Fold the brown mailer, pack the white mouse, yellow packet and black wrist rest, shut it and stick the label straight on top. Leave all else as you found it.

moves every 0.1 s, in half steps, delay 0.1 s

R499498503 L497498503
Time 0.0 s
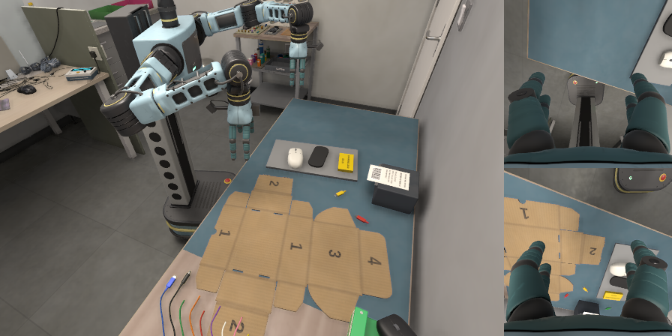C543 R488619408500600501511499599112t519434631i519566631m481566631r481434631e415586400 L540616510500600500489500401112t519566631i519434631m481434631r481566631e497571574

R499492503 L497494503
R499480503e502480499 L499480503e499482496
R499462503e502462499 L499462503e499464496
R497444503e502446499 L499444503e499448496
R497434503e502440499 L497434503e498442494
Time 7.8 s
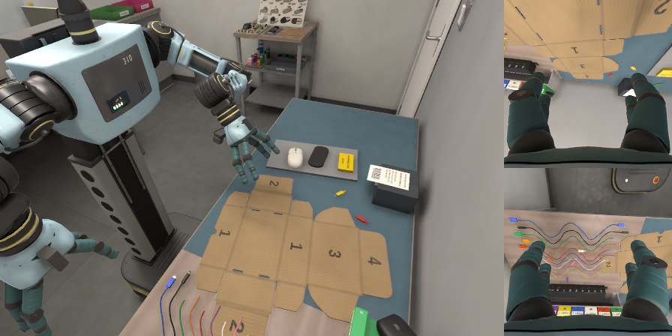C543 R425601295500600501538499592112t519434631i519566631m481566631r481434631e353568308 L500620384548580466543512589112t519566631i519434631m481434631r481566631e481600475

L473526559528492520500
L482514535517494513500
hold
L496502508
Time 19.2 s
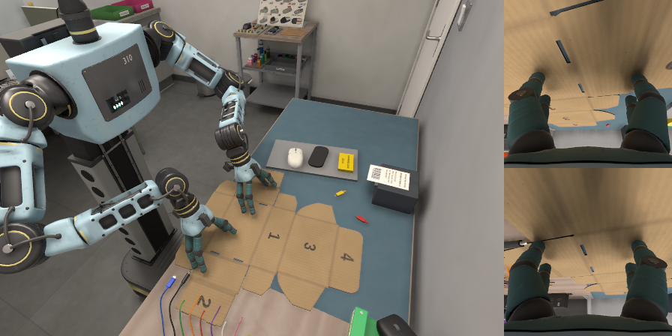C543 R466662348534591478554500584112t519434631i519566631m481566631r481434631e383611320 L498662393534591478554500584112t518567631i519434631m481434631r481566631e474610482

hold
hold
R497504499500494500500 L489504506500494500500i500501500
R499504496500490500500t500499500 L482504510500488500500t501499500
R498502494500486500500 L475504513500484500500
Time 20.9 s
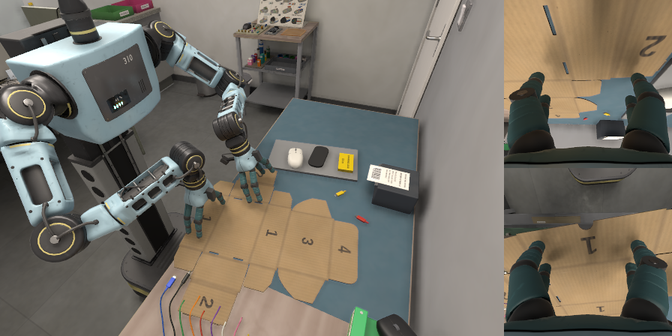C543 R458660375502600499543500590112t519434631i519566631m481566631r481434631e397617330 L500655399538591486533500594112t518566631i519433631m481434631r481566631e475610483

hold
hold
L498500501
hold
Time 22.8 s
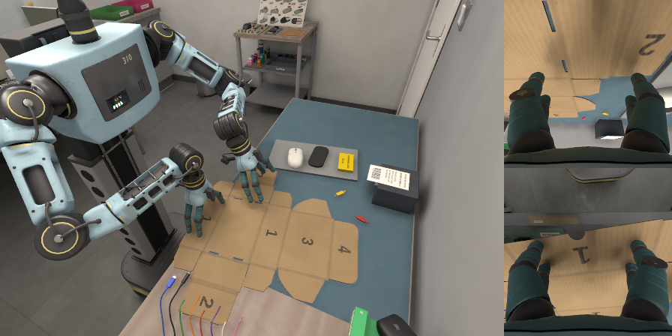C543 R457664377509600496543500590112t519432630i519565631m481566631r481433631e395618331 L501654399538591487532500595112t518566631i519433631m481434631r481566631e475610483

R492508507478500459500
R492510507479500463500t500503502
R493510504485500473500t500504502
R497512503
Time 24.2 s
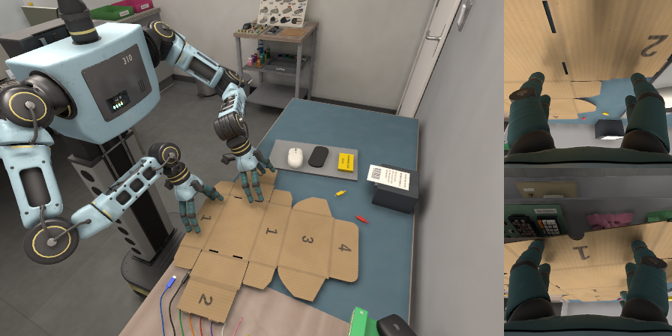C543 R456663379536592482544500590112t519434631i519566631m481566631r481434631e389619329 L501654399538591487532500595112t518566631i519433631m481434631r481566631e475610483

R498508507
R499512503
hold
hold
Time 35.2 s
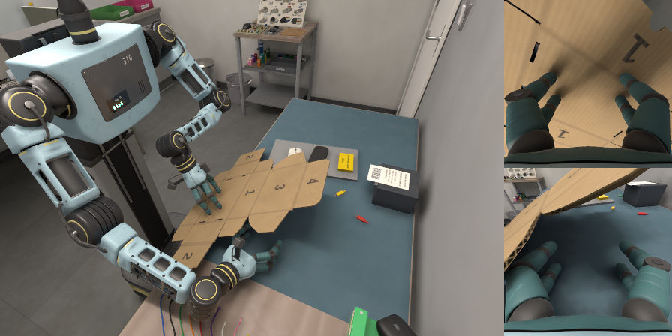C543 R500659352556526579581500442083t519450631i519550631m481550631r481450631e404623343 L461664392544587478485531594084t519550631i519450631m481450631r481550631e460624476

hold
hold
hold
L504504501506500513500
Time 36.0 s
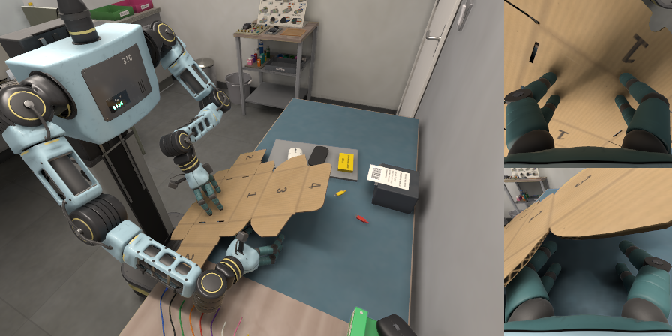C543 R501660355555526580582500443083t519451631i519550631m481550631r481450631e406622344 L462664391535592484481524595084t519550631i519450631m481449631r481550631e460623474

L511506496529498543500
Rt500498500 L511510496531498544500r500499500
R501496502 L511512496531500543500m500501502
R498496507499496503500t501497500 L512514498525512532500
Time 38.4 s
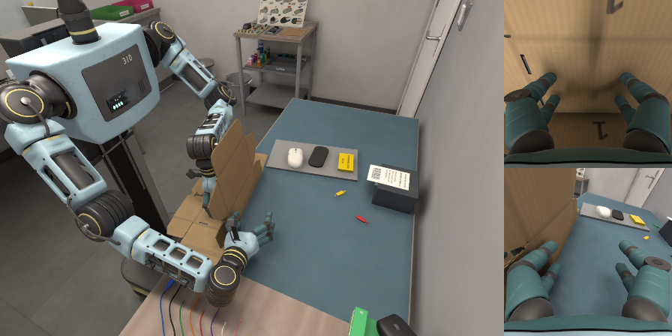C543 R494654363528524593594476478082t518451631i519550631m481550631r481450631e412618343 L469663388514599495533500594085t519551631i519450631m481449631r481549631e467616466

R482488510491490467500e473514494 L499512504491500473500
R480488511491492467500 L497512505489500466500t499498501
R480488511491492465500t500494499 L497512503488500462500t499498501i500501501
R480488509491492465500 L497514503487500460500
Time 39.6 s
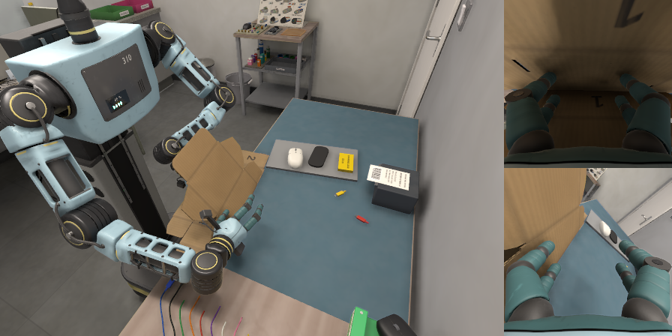C543 R486648367530524592573432494086t519447631i519550631m481550631r481450631e399625343 L467661389563574477534501594085t517551631i519450631m481449631r481550631e465618470

Rt500497499 L499514503488500462500t502497501
R496500501t500498499 L501514502491500473500t502497501i500502501
hold
Rt500498500
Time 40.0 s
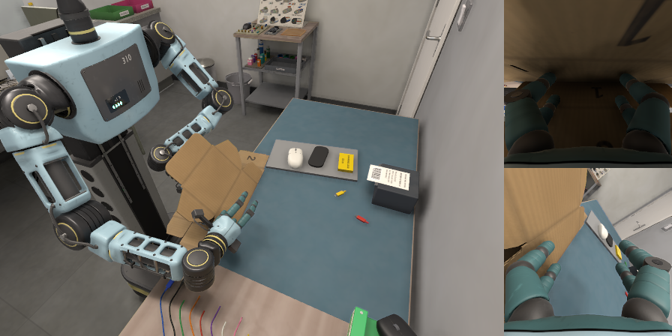C543 R484647368533524591565424497086t519448631i519550631m481550631r481450631e395627344 L466661389577558473533501594085t518550631i519449631m481449631r481550631e463620469

Rt500498500
Rt500499500 Lt503497501i500503501
hold
R511500494502502506500t500499500 L506514500503502503500
R527496481505508515500t500499500 L508514499503504510500t503496500i500504501
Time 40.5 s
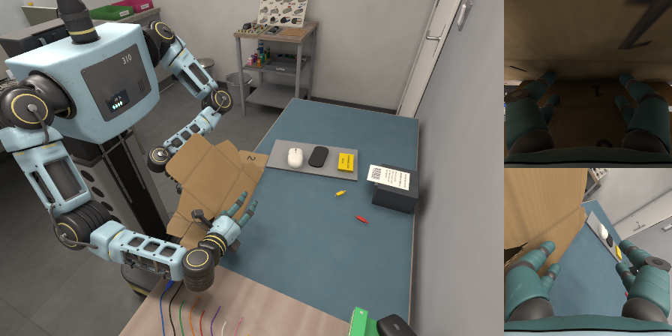C543 R484648368532524591564424497085t519448631i519550631m481550631r481450631e395627344 L466661389578556472533500594085t518550631i519449631m481449631r481550631e463620468

R544496467506510519500t500499500 L512514498509504520500
R555496455505508515500t500499500 L514514498513502532500
R548498459 L514516498515502539500i500504502
R531500473t500500499 L514516498516502543500
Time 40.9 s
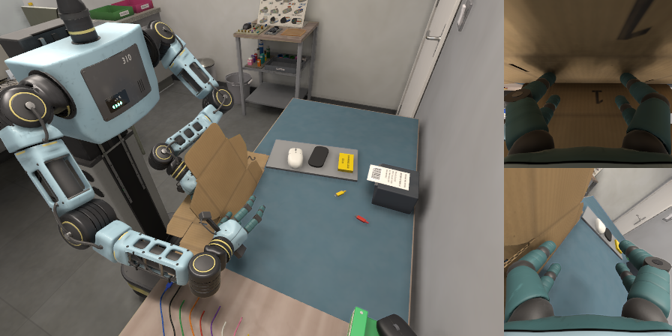C543 R490647363534524591570429492084t519449631i519550631m481550631r481450631e401624342 L467661388572564474535500594085t519551631i519449631m481449631r481550631e464619469

R525506473 L514518498517500545500
R531520454 L512520498517500545500i500505501e510490499
R532522450 L510520497517500545500t501495501
R524516463t500500501 L510520497517500545500
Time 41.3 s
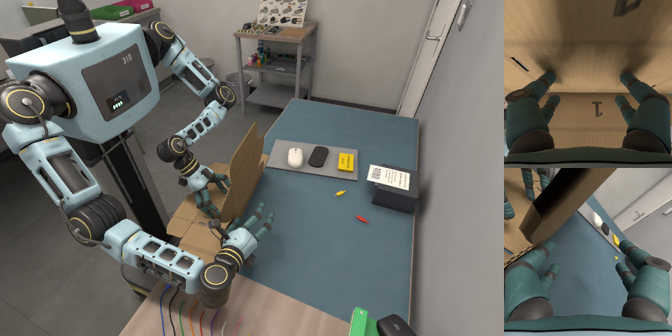C543 R495648358534524591571430492084t519449630i519550631m481550631r481450631e410618340 L469661388552583480535500594085t519551631i519449631m481449631r481550631e466617470

R502506461497504499500t500501501 L514508504516500541500
R479500435496508493500 L521486514513500534500i500505501
R460498404496514487500 L534474527513500532500i500506501
R451496388494516481500 L549476539514500535500t500499500i500503500
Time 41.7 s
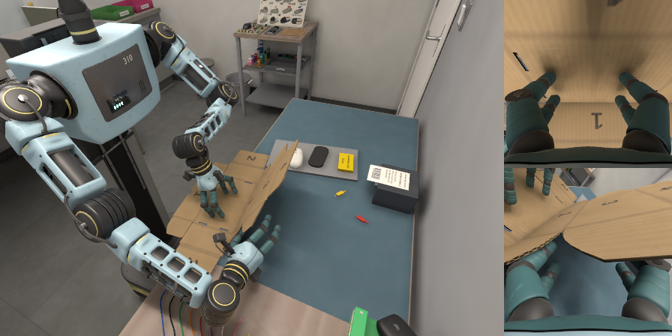C543 R497650349536524590570429491084t519450631i519550631m481550631r481450631e416611338 L471662388530595489535500594081t520548631i519450632m481449631r481550631e468616469

R449496407492510475500 L555492545515500539500t499503500i500498499
R453494446487500468500 L557510546516500541500
R457494485486490465500 L546524538511500534500t499503499i500497499
R461492511483484461500 L528536522
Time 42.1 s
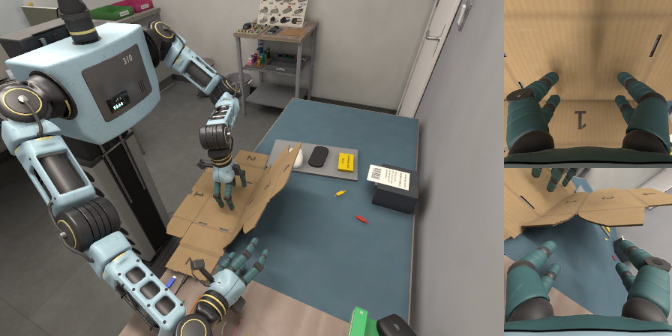C543 R490650333545522587559420490083t519450631i519550631m481550631r481450631e410611332 L478660395509600497535499594080t519548632i519452631m481449631r481550631e471613473

R463490523482482459500 L510536511
R465490528482482459500 L501526504t500501500
R465492528485482461500
R469492527485480461500
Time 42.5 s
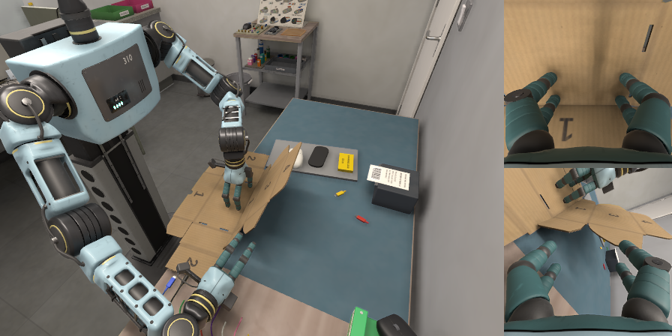C543 R483648335542521588540408503083t519450631i519550631m481550631r481450631e403616333 L482664397500600500535500594083t519550630i519451631m481449631r481550631e472613473

R471494526485480461500
R469492527482480459500 Li500499501r500499501
R474494523485484467500 Lt499500501m500501500
R484494516491490480500
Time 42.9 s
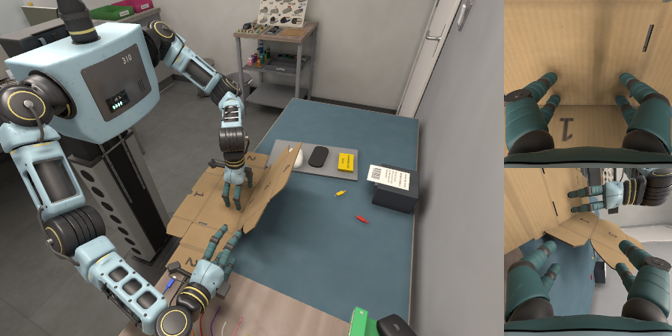C543 R478647339537521591517403515083t519450631i519550631m481550631r481450631e398619334 L482664397500600500535500594083t519550631i519451631m481450631r481550631e472613473

L499516504i500498500
hold
R501500502
hold
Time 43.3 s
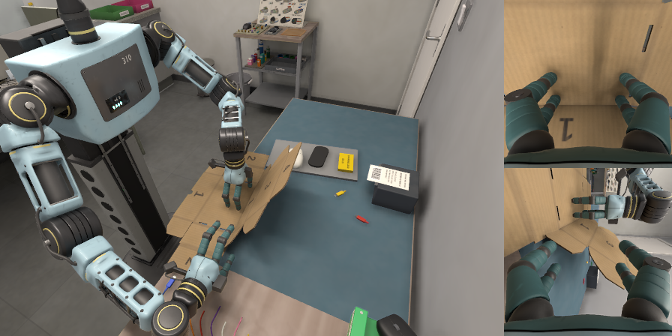C543 R476647341535521592507402519083t519450631i519550631m481550631r481450631e396621334 L482664397500600500535500594083t519550631i519451631m481450631r481550631e472613473

R502500508 Li500498501m500500501
R506500538e486512509
R506498570
R484494579
R460490572 Lt499501500i500497500
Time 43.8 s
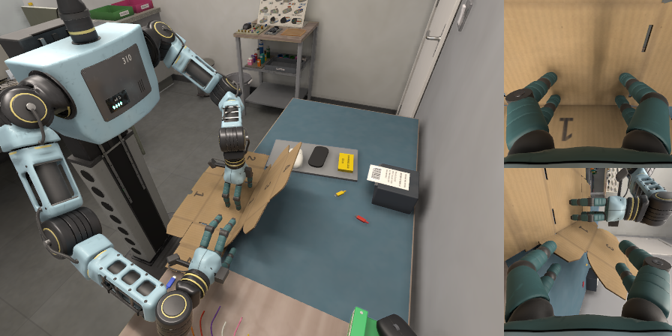C543 R477647348534521592508402520083t519450631i519550631m481550631r481450631e394622336 L482664397500600500535500594083t519550631i519450632m481450631r481550631e472613473

R448484566
R453480568
R473482572
R493490576 Lm500500499
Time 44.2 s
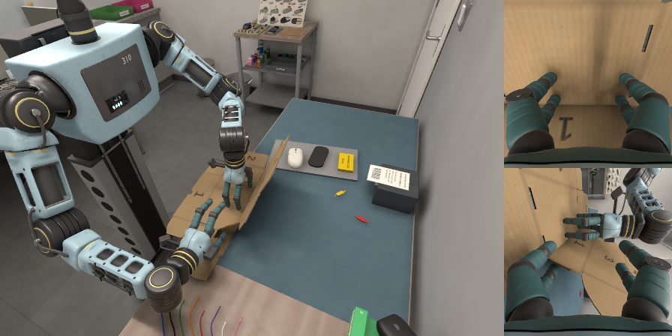C543 R469644359535522591508402520083t519450631i519550631m481550631r481449631e382628341 L482664397500600500535500594083t518550631i519451632m481450632r481550631e472613473

R515500573502500499500
R528508567502502499500r500501501
R538514557502508499500 Lt500501500i500497499
R541518548500512500500r500502501
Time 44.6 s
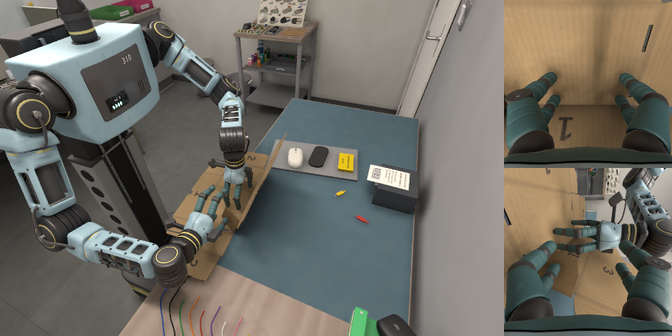C543 R471644370535521591508402520083t519450631i519550631m481550631r481449631e380631346 L482664397500600500535500594083t518550631i519450631m481450631r481550631e472613473

R543524534500512500500
R539524523500510500500
R527518512500508500500 Li500497500
R512508504500504500500 Lm500500501
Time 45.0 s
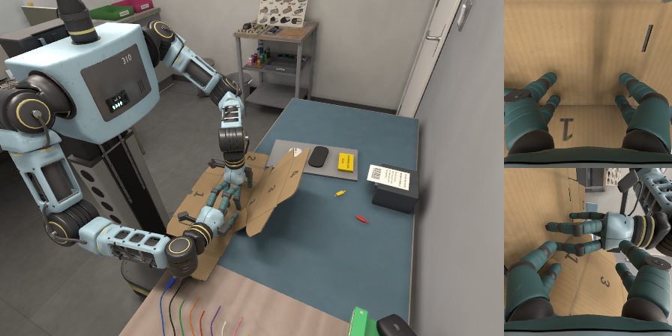C543 R478648375541521589509402519083t519450631i519550631m481550631r481451632e382632350 L482664397500600500535500594083t518550631i519450631m481450630r481550631e472613473

R487496492500496500500r500499499
R465486478500490500500
R453484465500486500500
R450486457500488500500
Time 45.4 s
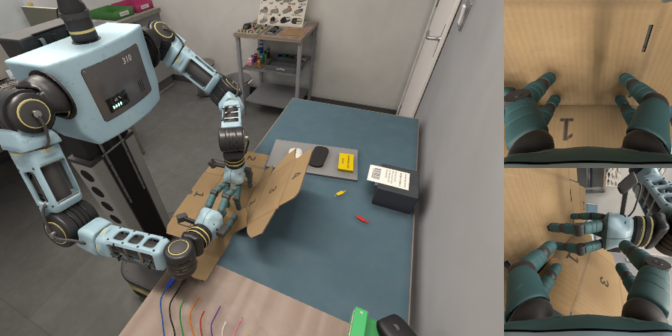C543 R475647374539521590509402519083t519450631i519550631m481550631r481451631e382632349 L482664397500600500535500594085t518550631i519449631m481450631r481550631e472613473

R456494449500490500500
R457502447500496500500r500499500
R434502465504504499500 Li500500501
R405498491507512496500
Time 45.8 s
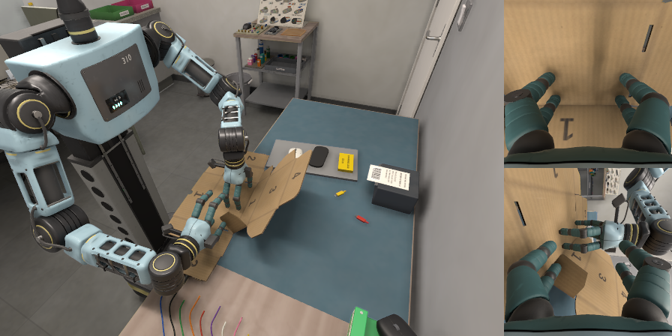C543 R467646365535521591508402519083t519450631i519550631m481550631r481450631e379630345 L482664397500600500535500594086t518550631i519448631m481450631r481550631e472613473

R384498525511518494500
R377502549512522492500 Li500501500
R380506563514524491500 Lt501501500
R380508569514526491500 Li500502500
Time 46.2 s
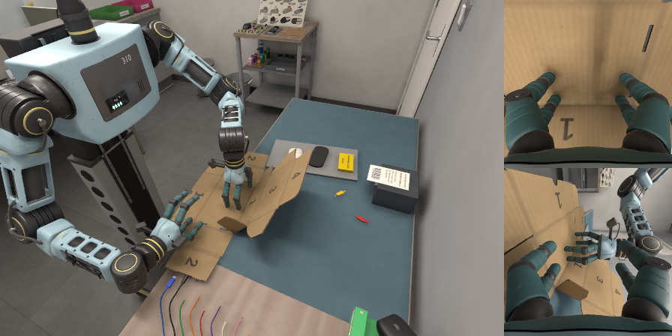C543 R449646368546514588506401513083t519450631i519550631m481550631r481450631e359631351 L482664397500600500535500594086t518550631i519448631m481450631r481550631e472613473

R382510570516526491500
R385512572516526491500
R399526569514524491500 Li500503500
R419542562511520494500
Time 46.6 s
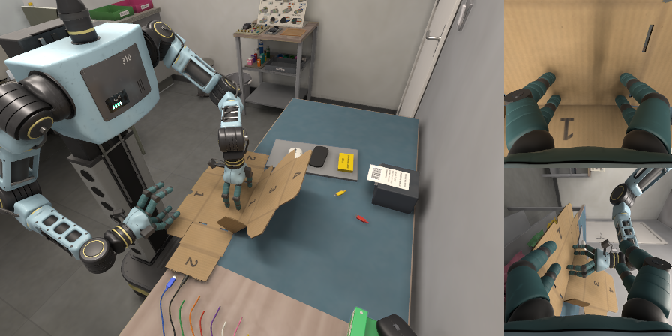C543 R429648380559504580502400504083t519450631i519550631m481550631r481450631e336624370 L482664397501600500535500594086t519550631i519448631m481450631r481550631e472613473

R458564552 Lt500501501
R498574539504506499500 Li500503501
R541554522 Lr500499500
R567520512499500503500
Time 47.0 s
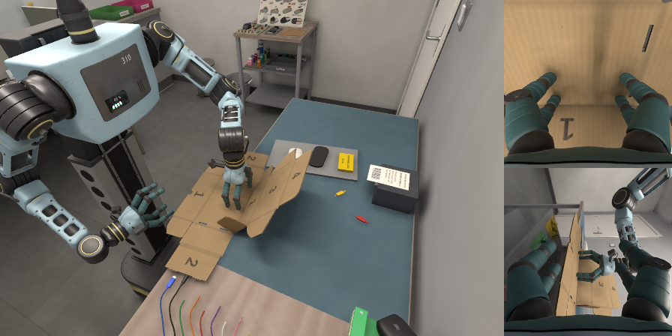C543 R423658387565500576500400500083t519450631i519550631m481550631r481450631e331619382 L482664397500600500535500594085t519550631i519450631m481450631r481550631e472613473

R563474505495498504500
R543442503492498507500
R530426501489496510500 L499516504500500500500
R531422498485492511500 Lt501500500
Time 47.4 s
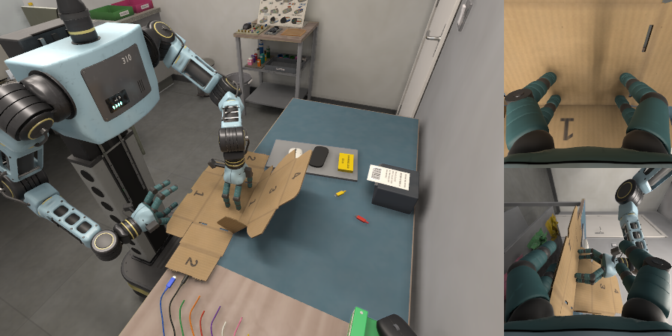C543 R432654388564503576502400503083t519450631i519550631m481550631r481447630e336623381 L482664397500600500535500594084t519551632i519450631m481450631r481550631e472613473

R546428491485488511500r500504501 Lm500499500
R558438485483484512500r500507502 Li500503500
R569454479484482509500r500509502 Lr500501500
R576468475487482506500r500510502
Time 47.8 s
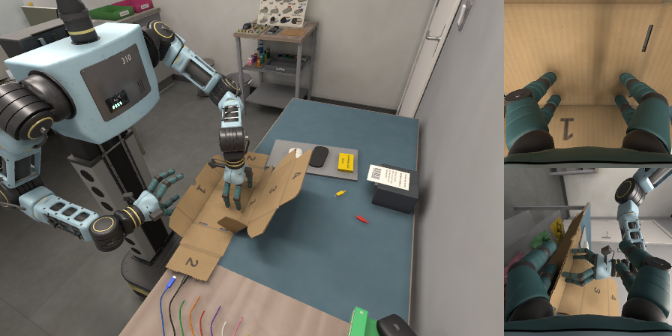C543 R439643387558515580510401512083t519450631i519550631m481550631r481444630e336624374 L482664397500600500535500594084t519550631i519449631m481450631r481550631e472613473

R576486475490484503500r500510502
R570500477r500510501
R561512480497494499500r500511501 Lt500499500
R551516483
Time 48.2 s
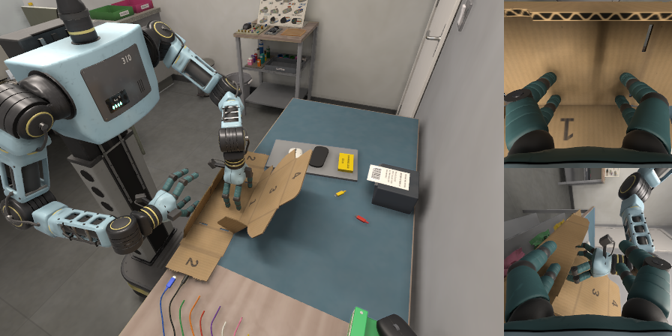C543 R450641383550521584512402517083t519450631i519550631m481550631r481451631e349630362 L482664397500600500535500594084t519551631i519450631m481450631r481550631e472613473

R534514489
Rr500501500
R508504498r500497500
Rr500495500
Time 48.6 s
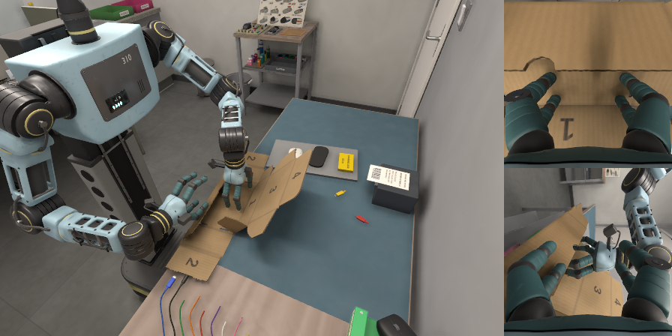C543 R455643381550520584511402517083t519450631i519550631m481550631r481458632e356632359 L482664397500600500535500594084t519550631i519450631m481450631r481550631e472613473

Rr500494500 Lm500499501
Rr500492500 Li500504501
Rr500491499
Rr500490499 Lm500499500
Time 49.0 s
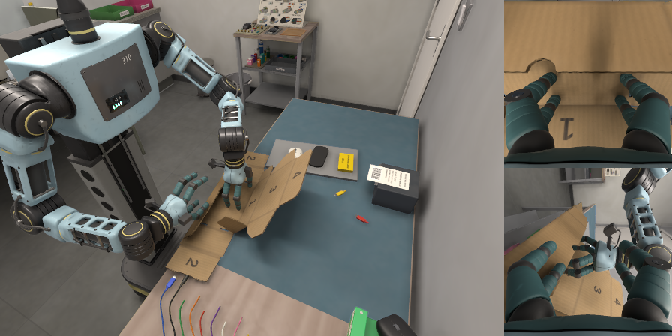C543 R455643381550520584511402518083t519450631i519550631m481550631r481456632e356632359 L482664397500600500535500594084t519550631i519450631m481450631r481550631e472613473

R489498499r500490498
R453490490r500489498
R417486479r500490498 Lt499499500
R396498460r500491499
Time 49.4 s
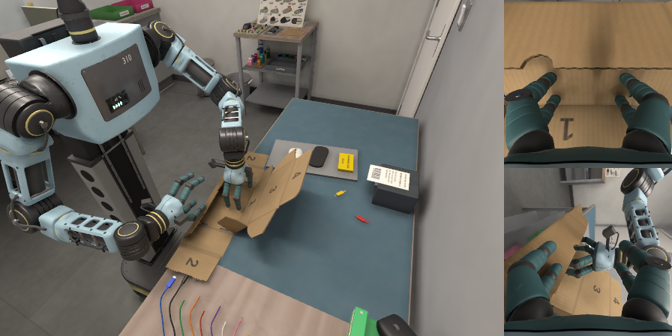C543 R452642380550521584511402518083t519450631i519550631m481550631r481451631e354631359 L482664397500600500535500594084t519550631i519450631m481450631r481550631e472613473

R399512449500498500500 Lr500502500
R427520444500494500500
R464520447500490500500r500499500
R512512458500486500500r500505501
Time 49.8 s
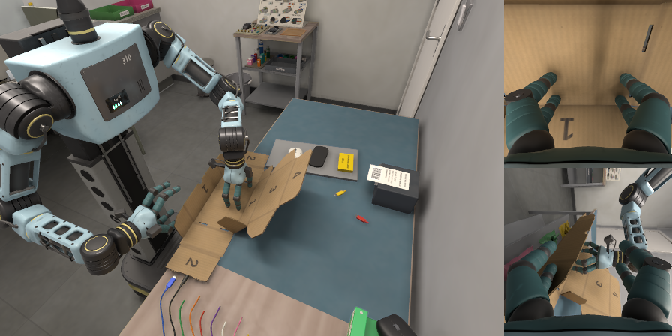C543 R437644372549521584510402518083t519450631i519550631m481550631r481444630e342626360 L482664397500600500535500594084t518550631i519450631m481450631r481550631e472613473

R551504469500484500500r500506501
R574498476500484500500r500506501 Lt500499501i500503501
R584496481498484501500r500504500
R587496488498484501500r500504500
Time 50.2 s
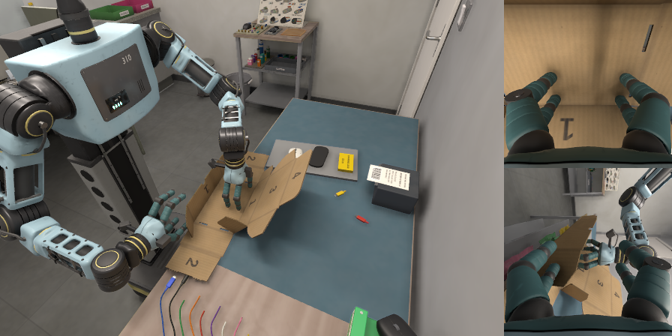C543 R444645366541520589509402518083t519450631i519550631m481550631r481448631e351628352 L482664397500600500535500594084t518550631i519450631m481450631r481550631e472613473

R583496502498486501500
R569498526 Li500502500
R551500546r500502500
R533504561500498500500 Lr500501501
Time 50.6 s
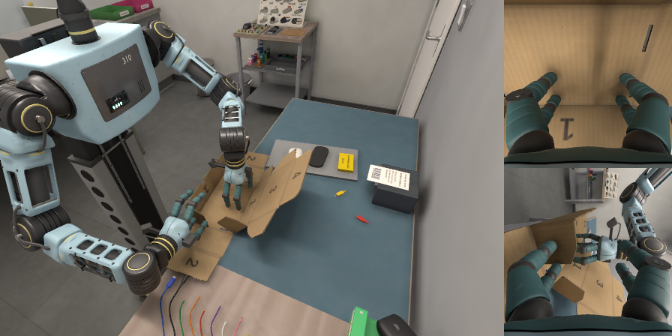C543 R457644367534521592508402519083t519450631i519550631m481550631r481451631e366630346 L482664397500600500535500594083t518550631i519450631m481450631r481551631e472613473

R518508568499496498500r500499500
R505514568499492498500 Lt501499500
R495518561500490500500
R487518551500488500500 Lr500501500
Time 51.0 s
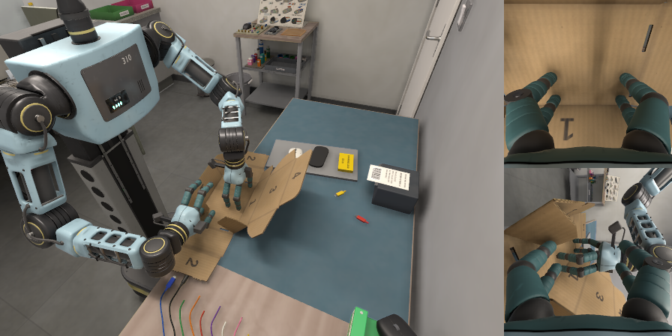C543 R460646378531521593506402520083t519450631i519550631m481550631r481451631e369632349 L482664397500600500535500594083t518550631i519450631m481450631r481551631e472613473

R484518541500490500500r500499500 Lt500499500r500500499
R487512525 Li500501501r500500499
R494504508 Lr500499500
R504496480500506500500 Lr500500501
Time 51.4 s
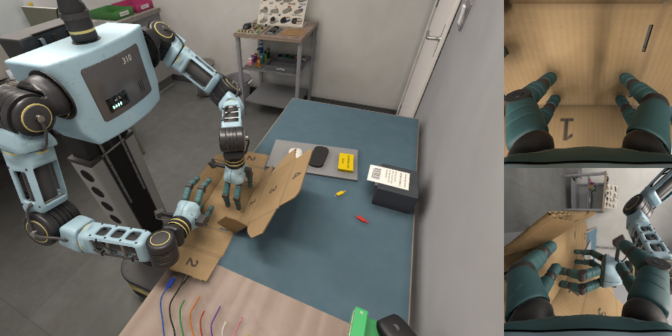C543 R457649384527521594505402520083t519450631i519550631m481550631r481450631e369633351 L482664397500600500535500594083t519550631i519450631m481450631r481550631e472613473

R511490456500512500500 Lm500499500
R514490439500514500500
R508492434500512500500
R497500434
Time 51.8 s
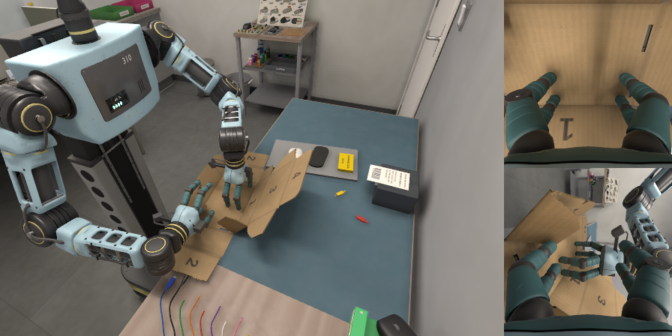C543 R459647377532521592507402520083t519450631i519550631m481550631r481450631e369632350 L482664397500600500535500594083t519550631i519450631m481449631r481550631e472613473

R489506441
R489508461
R494504481
hold
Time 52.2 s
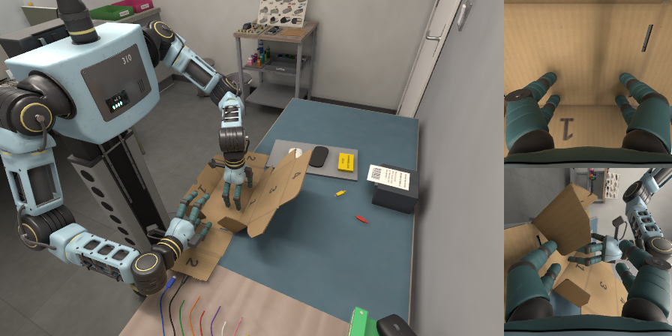C543 R458648367534520592507402519083t519450631i519550631m481550631r481450631e369631346 L482664397500600500535500594083t519550631i519450631m481449631r481550631e472613473

Lm500500499r500499500
Lm500501500
hold
hold
hold
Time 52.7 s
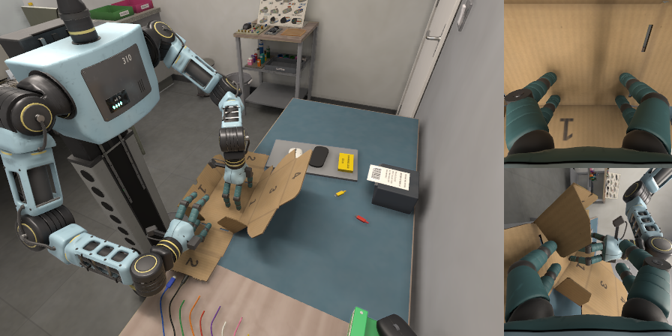C543 R457648367534521592507402519083t519450631i519550631m481550631r481450631e369631346 L482664397500600500535500594083t519550631i519450631m481450631r481550631e472613473

R501500504
Lt499500501
hold
hold
Li500501500
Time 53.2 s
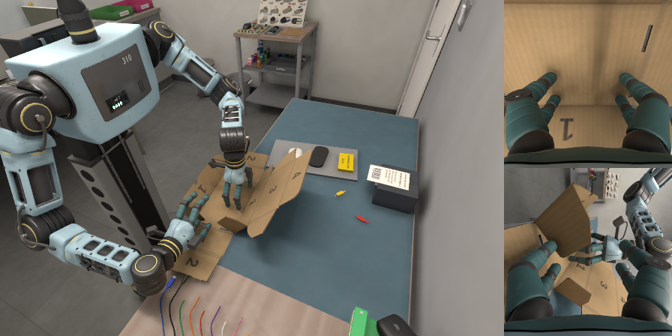C543 R458648367534521592507402519083t519450631i519550631m481550631r481450631e369631346 L482664397499600500535500594083t518550631i519450631m481450631r481550631e472613473

hold
R503500501t500502500i500498500m500498500r500502500
R512498498489502504500t500511500i500488500m500488500r500512500
R526494496476502510500t500511500
R539490491465500514500t500511500i500488500m500488500r500512500
R546488491459500516500t500511500i500488500m500488500r500512500 Lm500500501r500499501
